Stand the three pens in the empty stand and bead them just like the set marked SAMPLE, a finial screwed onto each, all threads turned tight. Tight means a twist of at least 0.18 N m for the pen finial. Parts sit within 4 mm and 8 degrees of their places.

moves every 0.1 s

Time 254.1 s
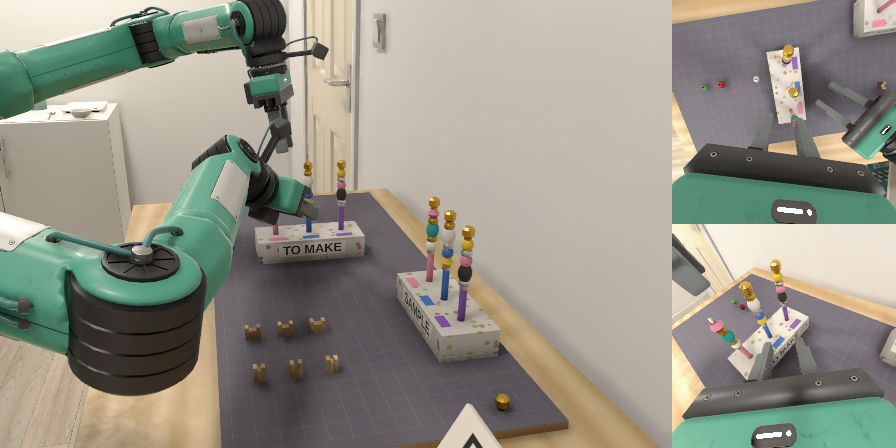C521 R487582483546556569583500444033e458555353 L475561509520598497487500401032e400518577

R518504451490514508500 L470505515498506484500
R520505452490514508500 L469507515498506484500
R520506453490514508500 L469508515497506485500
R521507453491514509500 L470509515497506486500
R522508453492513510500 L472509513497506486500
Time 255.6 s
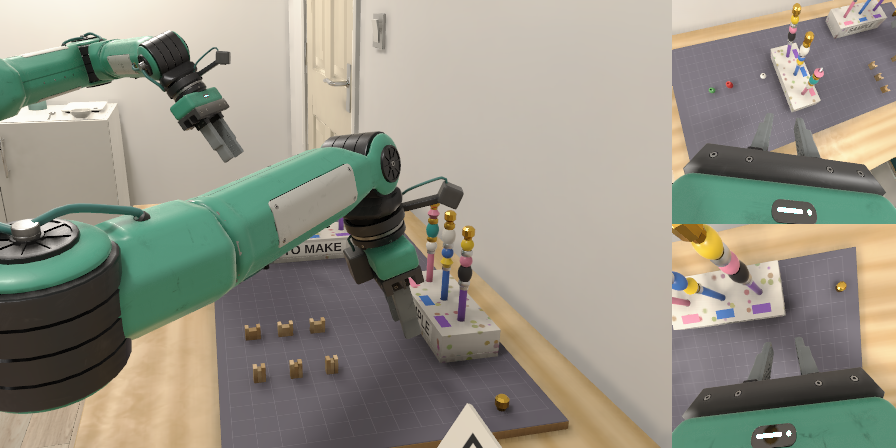C521 R521593412529595507524500403033e452543332 L452567520556581484472500404032e360531599

R530506464498514512500
R532506467498514512500
R534506471499513512500
R535505475500513511500
R529504482500510508500
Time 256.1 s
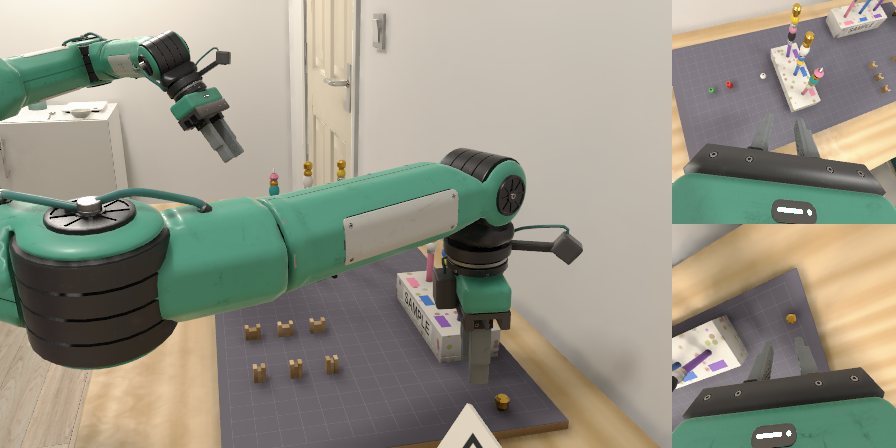C521 R540597393504600500496500400033e457543345 L452567520556581484472500404032e360531599

R520502488499507505500
R509500495
R502499498
R499499499500500499500
hold
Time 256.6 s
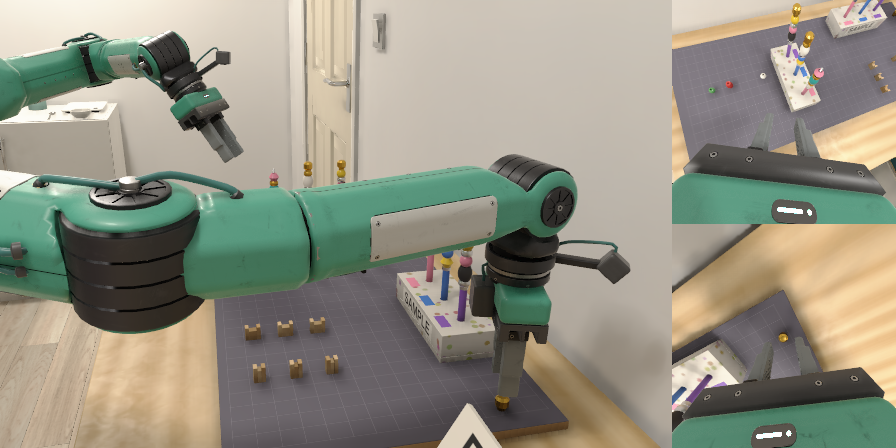C521 R546598390500600499490499401033e460542354 L452567520556581484472500404032e360531599

R499501500
R500507500
R500513500501500500500
R499515500
R499513500
